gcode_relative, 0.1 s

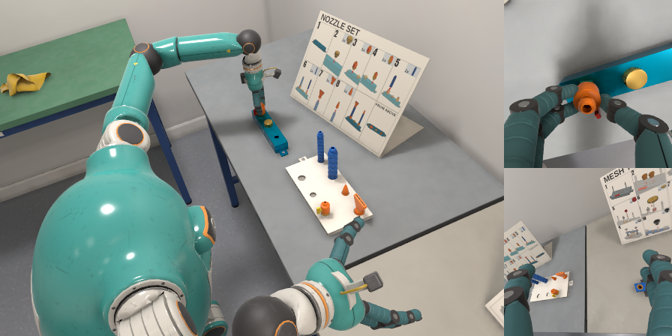R 387 -319 329, 83 25 -50, 2 -91 -42, 126, tips 0 -75 146, 12 74 147, -12 74 147. L 469 461 66, 0 0 -100, -36 -93 0, 21, tips 0 20 145, 12 -19 146, -12 -17 146. Base. Camera 175 -558 885, 15 68 -72, 92 -36 -14

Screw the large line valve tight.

T2 G91 G1 X0.0 Y0.0 Z0.0 A0.1 B-0.2 C-5.9 S6.1
